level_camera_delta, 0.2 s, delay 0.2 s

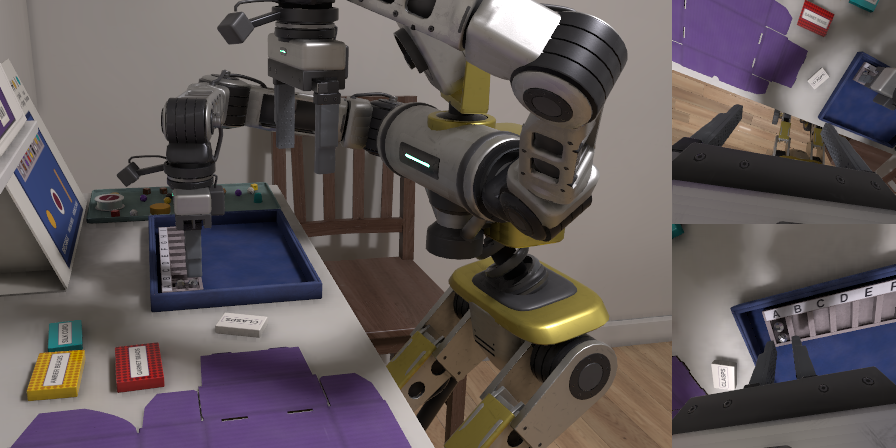R -195 411 998, 0 100 0, -23 0 97, 22. L -31 193 810, 0 100 0, -40 0 92, 110. Base. Camera 456, 1 33 95, 100 -2 0

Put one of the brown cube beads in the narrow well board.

R472478574500512500500 L500500500 B500500500
